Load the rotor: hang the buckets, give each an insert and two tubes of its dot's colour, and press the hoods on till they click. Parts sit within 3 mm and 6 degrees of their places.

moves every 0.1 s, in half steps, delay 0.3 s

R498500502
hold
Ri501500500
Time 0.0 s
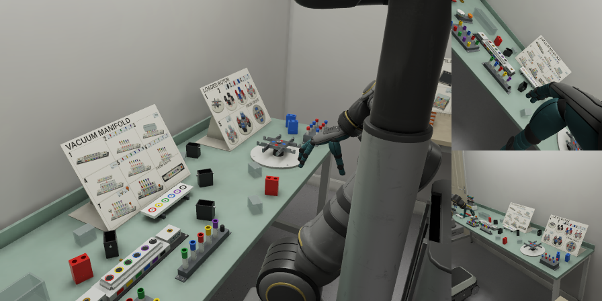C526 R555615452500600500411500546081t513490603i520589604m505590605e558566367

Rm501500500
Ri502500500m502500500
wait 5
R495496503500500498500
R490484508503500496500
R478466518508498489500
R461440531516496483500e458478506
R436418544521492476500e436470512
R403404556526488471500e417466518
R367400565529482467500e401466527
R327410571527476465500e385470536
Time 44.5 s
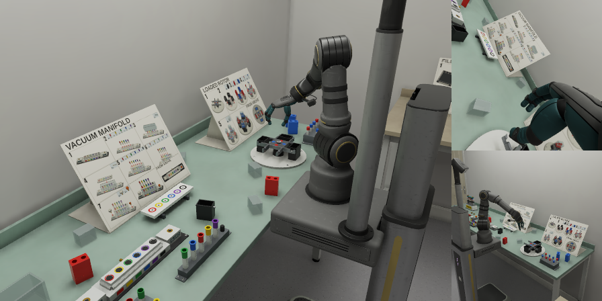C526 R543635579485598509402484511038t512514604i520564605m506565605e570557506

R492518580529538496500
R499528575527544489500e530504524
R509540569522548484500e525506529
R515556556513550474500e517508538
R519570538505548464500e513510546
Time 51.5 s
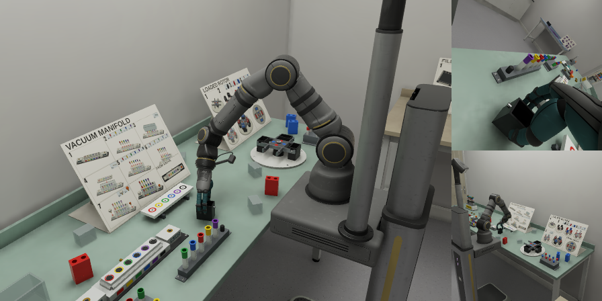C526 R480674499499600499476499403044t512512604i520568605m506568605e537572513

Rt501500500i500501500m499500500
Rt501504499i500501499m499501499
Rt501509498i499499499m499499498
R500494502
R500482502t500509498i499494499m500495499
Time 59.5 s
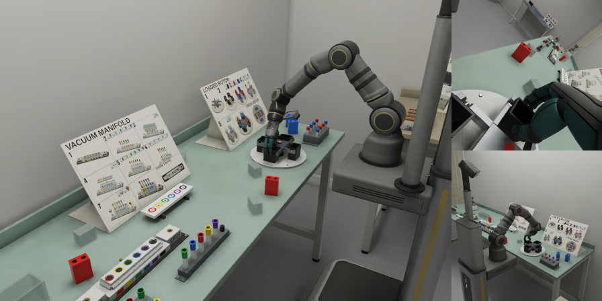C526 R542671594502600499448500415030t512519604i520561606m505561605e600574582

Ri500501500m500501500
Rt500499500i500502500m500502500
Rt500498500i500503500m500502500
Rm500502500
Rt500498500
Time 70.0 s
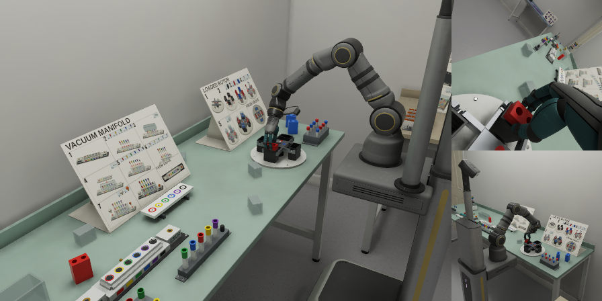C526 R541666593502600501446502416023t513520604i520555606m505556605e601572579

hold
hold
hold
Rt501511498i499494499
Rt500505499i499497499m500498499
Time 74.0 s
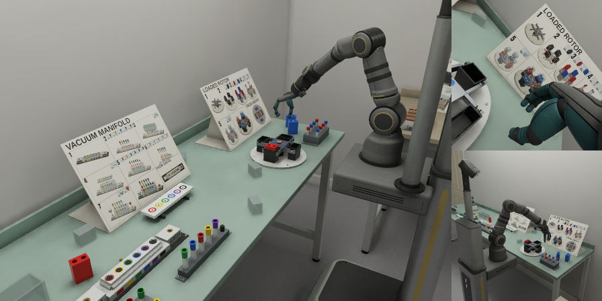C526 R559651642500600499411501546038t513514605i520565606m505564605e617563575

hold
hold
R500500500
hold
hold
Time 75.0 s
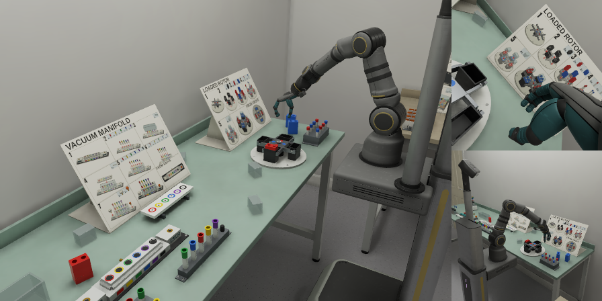C526 R559651641500600500411501546038t513514605i520565606m505564605e617563575

R500500502498500500500
R499500504496502499500
R499502506492506498500
R498506508489512496500
R500508512485518493500e485508513
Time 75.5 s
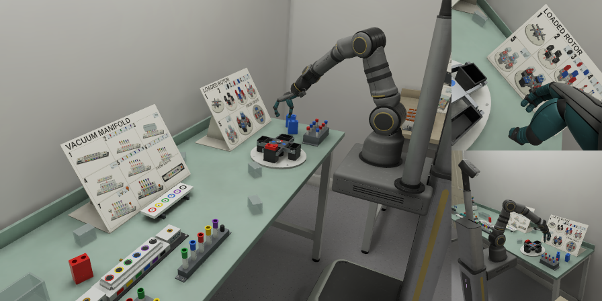C526 R559651641500600499411501546038t513514605i520565606m505564605e617563575

R500510518484524489500e486512520
R503512525480530486500e485514525
R507514534481538484500e484520531
R510516541481544482500e481522535
R516518550484552480500e482526537
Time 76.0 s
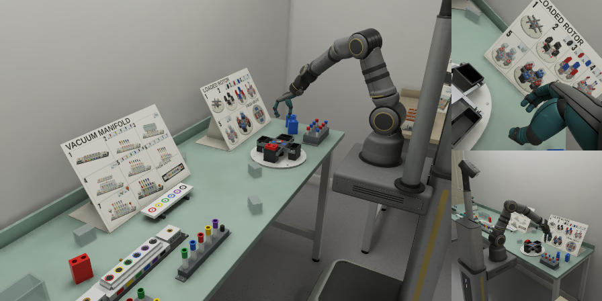C526 R559652643503600491416508553038t513514605i520565606m505564605e614564577

R521516559488560479500e482528539
R525514570494566478500e484530542
R529510579500572480500e487532542
R532506586507576483500e489532543
R535502593515578487500e494532542
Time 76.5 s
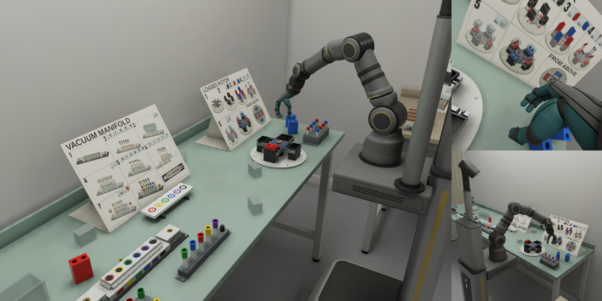C526 R562656651511597476438525574038t513514605i520565606m505564605e611569584

R536496595522576490500e494532540
R538492595527572495500e496532538
R537488591531568498500e499530535
R534486584531560500500e500528531
R532484576530552502500e501524527
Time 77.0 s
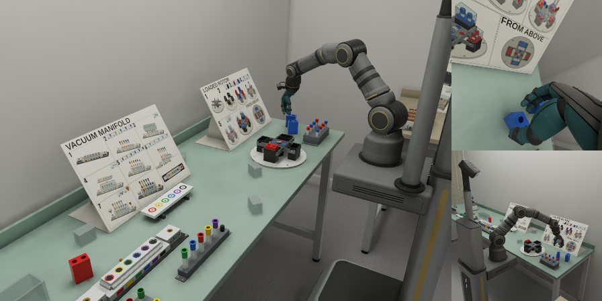C526 R568657668509596475486526596038t513514605i520565606m505564605e608575593

R528484565528544504500e502520523
R521486549524534505500e503516517
R516488534518524504500
R509494518
hold
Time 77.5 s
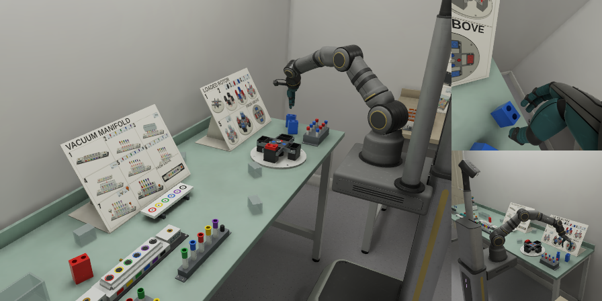C526 R575654685502600493527507596038t513514605i520565606m505564605e608581599

hold
hold
hold
hold
hold
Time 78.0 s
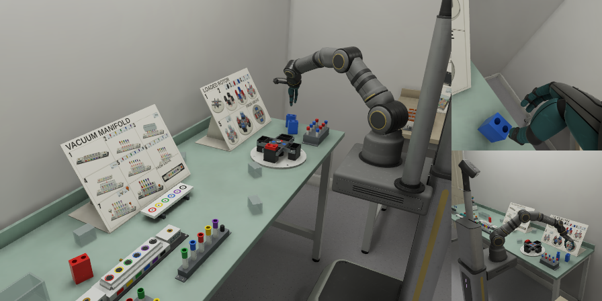C526 R577653690500600500537500593038t513514605i520565606m505564605e608582601

hold
hold
hold
hold
R498504502500500502500
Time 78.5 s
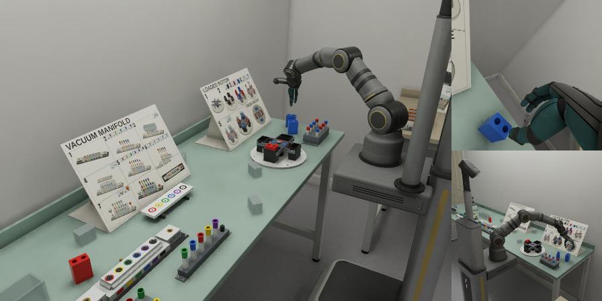C526 R577653690500600500537500593038t513514605i520565606m505564605e608582601

R498510502
R498522502500502502500
R498534502
R498544500
R500548500
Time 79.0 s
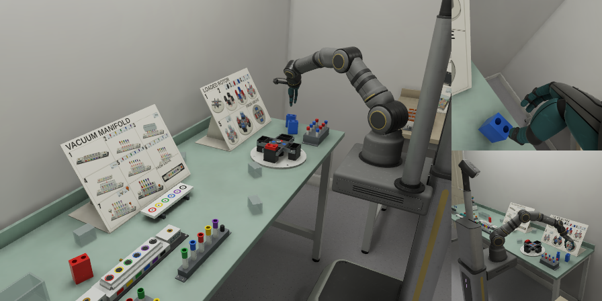C526 R576654690500600500537500593038t513514605i520565606m505564605e608583601

R500548500
R500550500
R500548500
R500546500
R500536500
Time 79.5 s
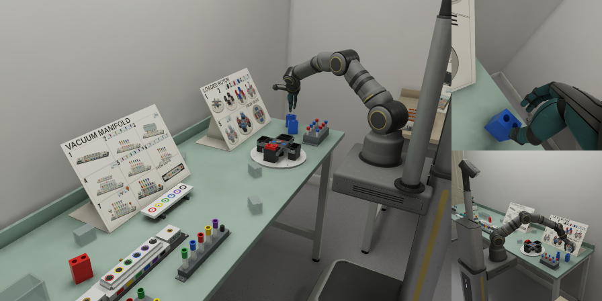C526 R576662690500600500538500593038t513514605i520565606m505564605e607586602

R500526500
hold
hold
hold
hold
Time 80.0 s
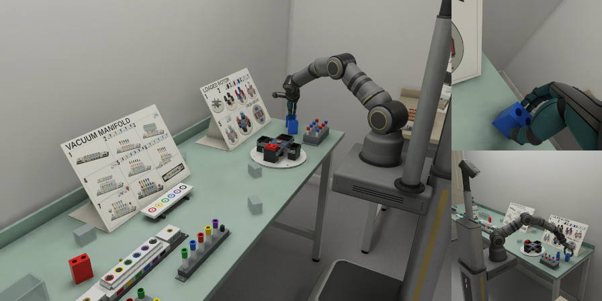C526 R576670690499600500538500593038t513514605i520565606m505564605e605589604

hold
hold
hold
Rt500502500i500499500
Rt500507500i500493500m500494500
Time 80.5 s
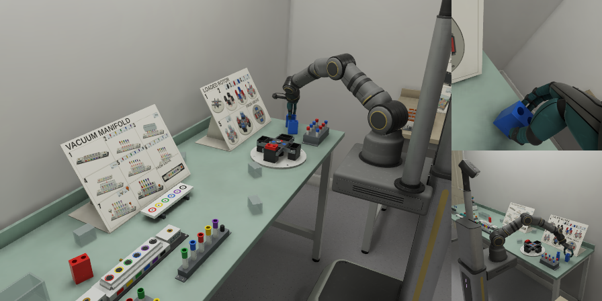C526 R576671690499600500538500593038t513514605i520565606m505564605e605590604

Rt500512500i500488500m500488500
Rt500512500i500487500m500488500
Rt500501499i499498499m500499499
Rt500506498i499499498m500500498
Rt501511497i499498498m500499498
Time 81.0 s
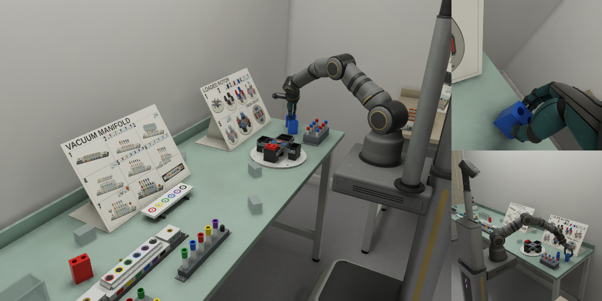C526 R576671690499600500538500593027t513520605i521559606m505559605e605590604

R500492500t501510498
R500478500i499495499m500496499
R498450498500498500500i499494499
R494418491500494500500
R484394470500482500500
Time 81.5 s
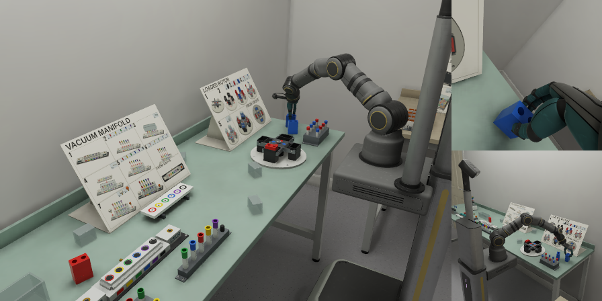C526 R576671690499600500538500593024t513522604i520558605m506558605e605590604

R470380445500468500500
R452388413500452500500
R437410387500438500500
R426442369500428500500
R422470360498422498500e546440432
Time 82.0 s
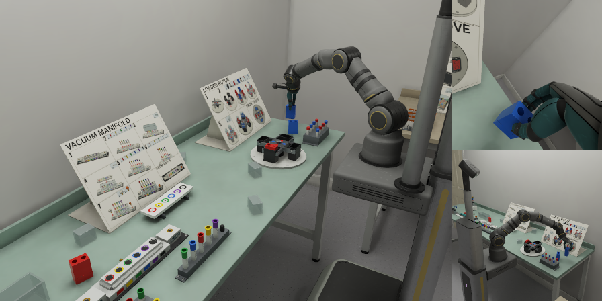C526 R574656686499600500530500595023t513522604i520557605m506558605e608580598

R420488358498420498500
R418496357498418500500
R419500355500418500500
R419500355500420500500
R420502358500420500500
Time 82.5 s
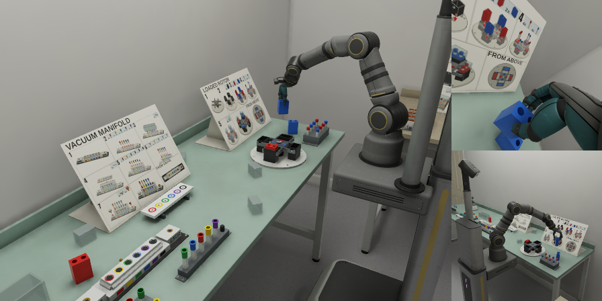C526 R560643661500600500482500598023t513522604i520557605m506558605e617566583

R421506364498422500500
R430518380498432502500
R442534403498444502500
R460544433498462502500
R477544461498478500500
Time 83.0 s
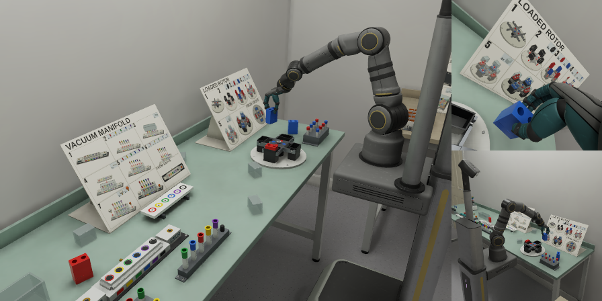C526 R544643632500600501432500573023t513522604i520557605m506558605e621561575

R489532482
hold
hold
hold
R500500502
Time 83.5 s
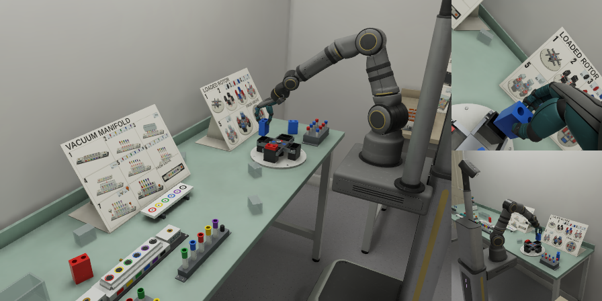C526 R536650618500600500415500552023t513522604i520557605m506558605e619562577

hold
hold
hold
hold
hold
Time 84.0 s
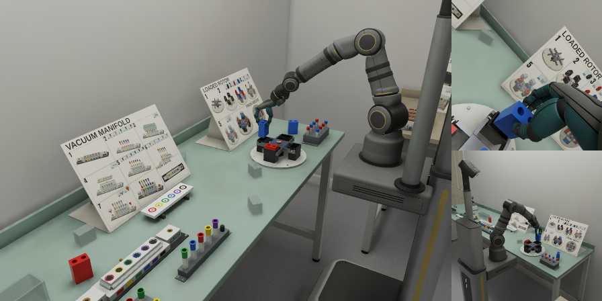C526 R535651618500600500415500552023t513522604i520557605m506558605e619563578

R500504502498500500500
R500512502
R500524502
R500534502
R500544500
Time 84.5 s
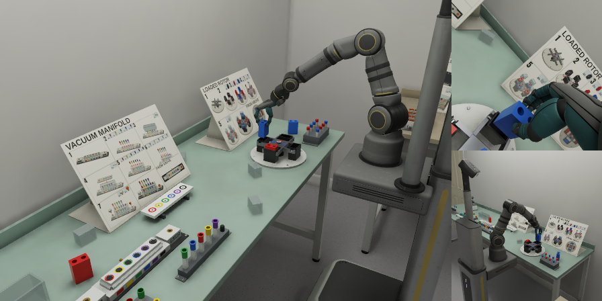C526 R535652618500600500415500552023t513522604i520557605m506558605e619563578

R502548500
R500548500
R500546500
R500536502
R502526502
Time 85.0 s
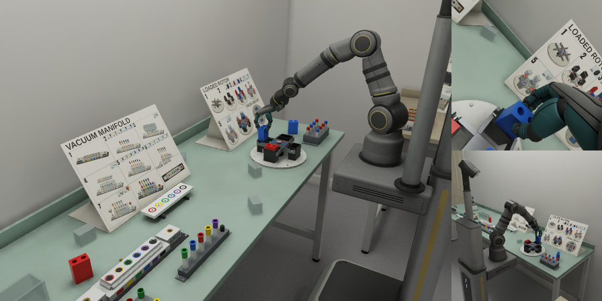C526 R535658618500600499415501552023t513522604i520557605m506558605e615565580

R500514502
hold
hold
hold
hold
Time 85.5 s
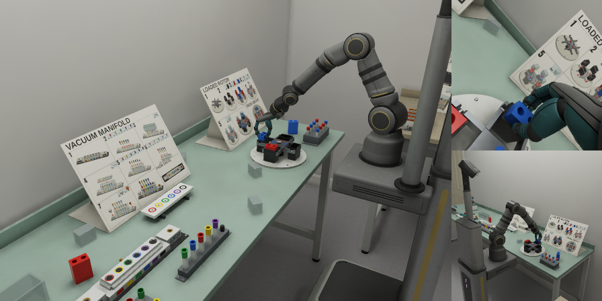C526 R535666618500600499415501552023t513522604i520557605m506558605e611567580

hold
hold
hold
hold
Rt501506499i500497500m499497500
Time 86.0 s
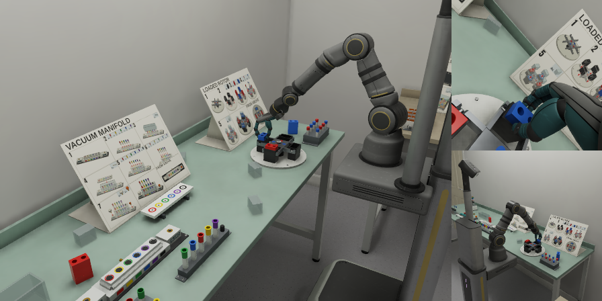C526 R535666618500600499415501552023t513522604i520557605m506558605e611567580

Rt500502500i500499500m500499500
Rt500499500i500501500m500501500
Rt500499500
Rt500498500i500502500m500502500
Rt500498500i500503500m500503500
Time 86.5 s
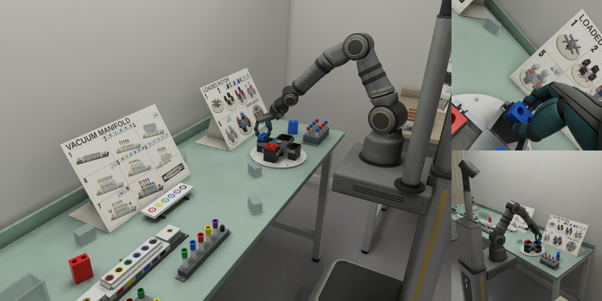C526 R535666618500600499415501552024t513521605i520558606m505558605e611567580

Rt500495500i500506500m500505500
Rt500495500
Rm500503500
hold
hold
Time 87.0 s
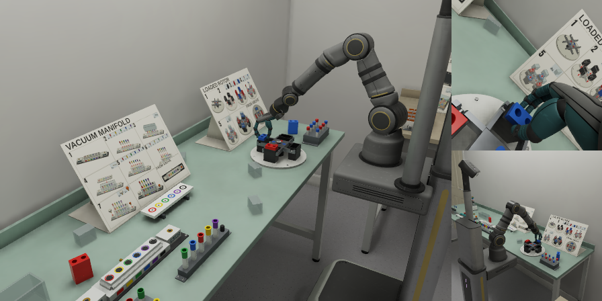C526 R535666618500600499415501552032t513518605i520562606m505562605e611567580

hold
hold
hold
R500496500
R500484500
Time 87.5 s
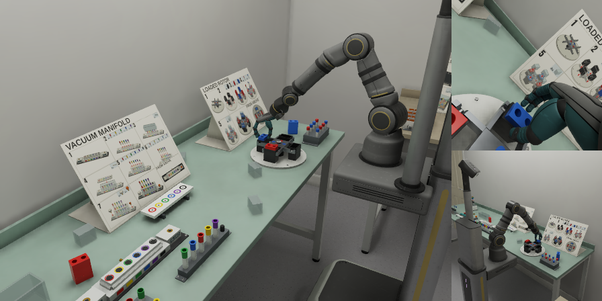C526 R535666618500600499415501552038t512514605i520565606m506565605e611567580

R500470498
R495452487500502500500
R486446469500506500500
R470456435500512500500
R459472408500518500500e482488437
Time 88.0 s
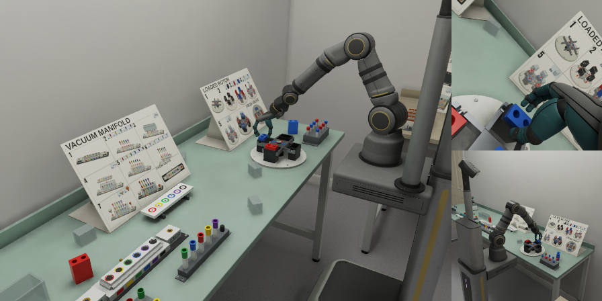C526 R535664618500600499415501552038t512514605i520565606m506565605e612566580

R451488390500522500500e472496435
R450494392500522500500
R458498412500518502500
R471498439500512502500
R486500469
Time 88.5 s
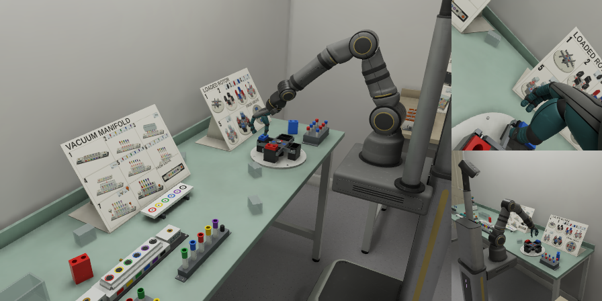C526 R530657605501600499419501559038t512514605i520565606m506565605e612563570

hold
R499500496500502500500
hold
hold
hold
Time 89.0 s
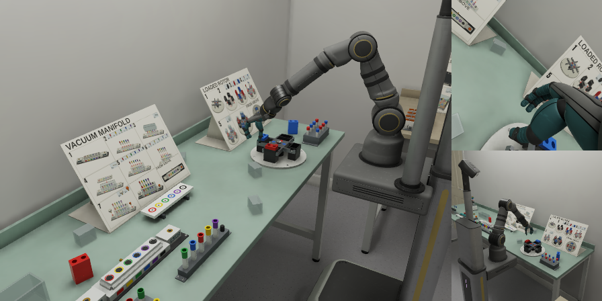C526 R524656592500600499425500566038t512514605i520565606m506565605e608564565

hold
hold
hold
hold
hold
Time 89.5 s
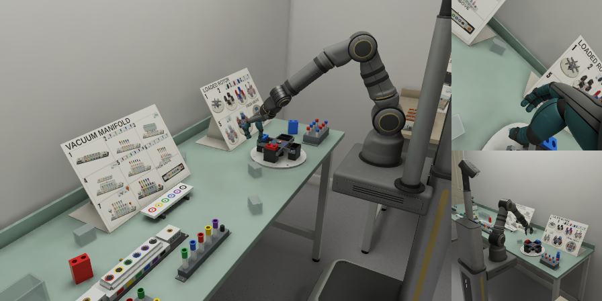C526 R524656592500600499425500566038t512514605i520565606m506565605e608564564

B500501500
B500505500
B500511500
B500519500
B500526500
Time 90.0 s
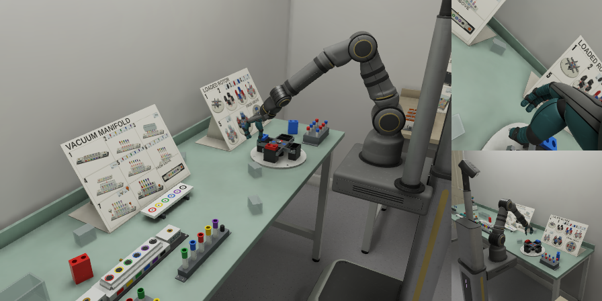C526 R524656592500600499425500566038t512514605i520565606m506565605e608564564

B500534500
B500540500
B500547500
B500552499
B501558499
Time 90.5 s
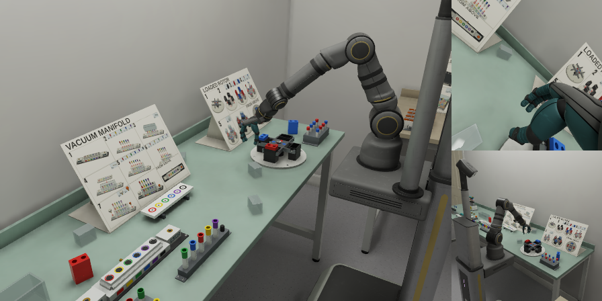C526 R518656583500600499425500566038t512514605i520565606m506565605e603564555

B501562500
B500567500
B500570500
B500573499
B500575500
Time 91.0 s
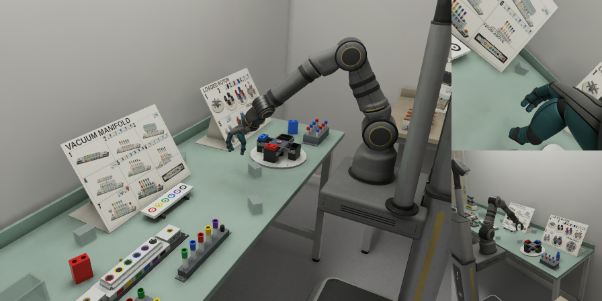C526 R504656560500600499425500567038t512514605i520565606m506565605e588564532

B500576499
B501577500
B501577499
B500577500
B500575500
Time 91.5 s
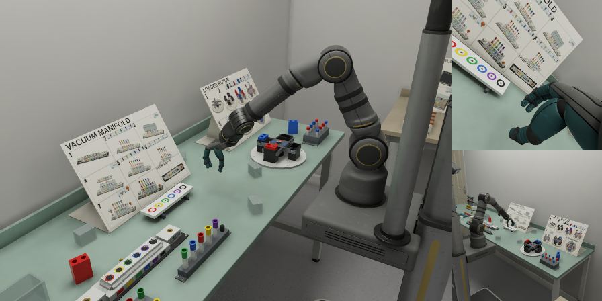C526 R485656528500600499425500567038t512514605i520565606m506565605e569564500

B500572500
B500569499
B500566499
B500561500
B500556500
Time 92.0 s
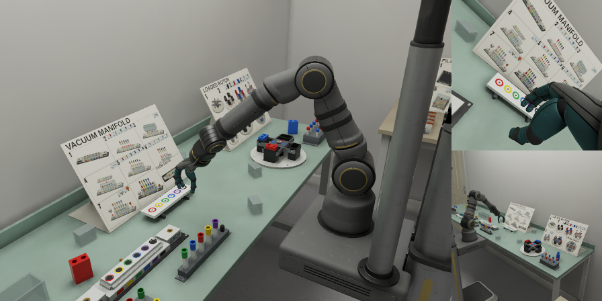C526 R464656495500600499425500567038t512514605i520565606m506565605e548564468

B500551500
B501545500
B501538500
B500531499
B500525499
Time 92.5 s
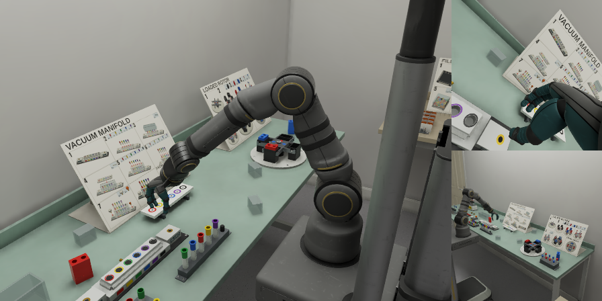C526 R448656470500600499426500567038t512514605i520565606m506565605e532564442

R502498502 B500518500
B500510500
hold
hold
hold
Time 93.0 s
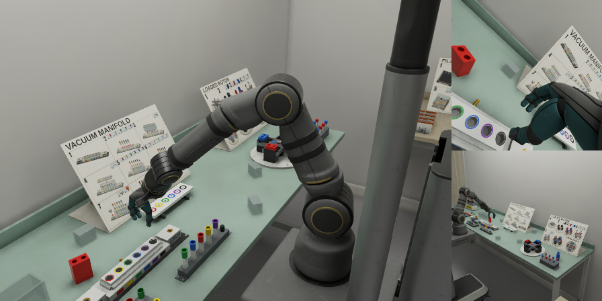C526 R440656457500600499426500567038t512514605i520565606m506565605e524564429

hold
hold
hold
hold
hold
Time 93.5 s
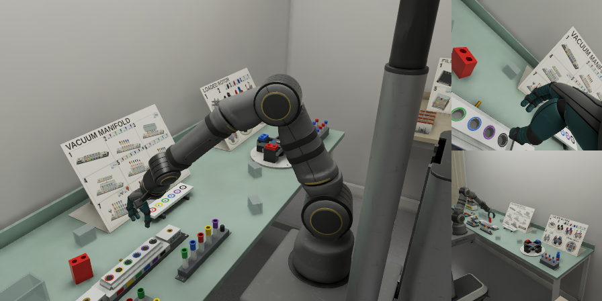C526 R440656456500600499426500567038t512514605i520565606m506565605e524564428

hold
hold
R498500502
R487500493500502500500
R467500483500504500500
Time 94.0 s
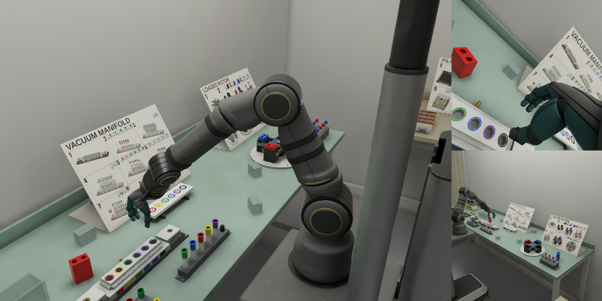C526 R440656456500600499426500567038t512514605i520565606m506565605e524564428

R432498464500510500500
R396498447500514500500
R367498431500518500500
R354500422502518500500
R364506426502518500500
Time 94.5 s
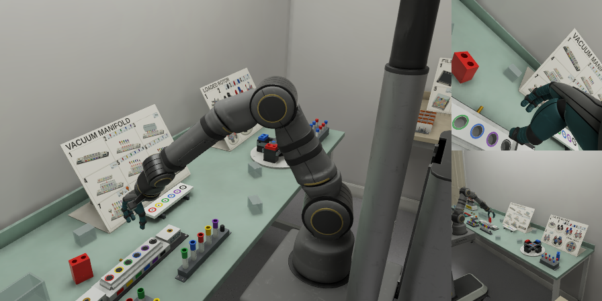C526 R435656454500600499427500568038t512514605i520565606m506565605e521565428

R386512438502516500500
R423520458
R454524476500506502500
R480520490
hold
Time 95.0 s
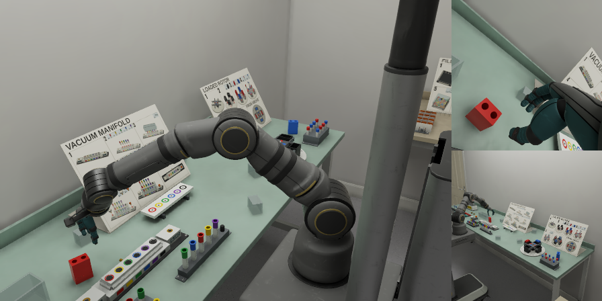C526 R409657440501600500436501577038t512514605i520565606m506565605e501582423

hold
hold
hold
hold
hold
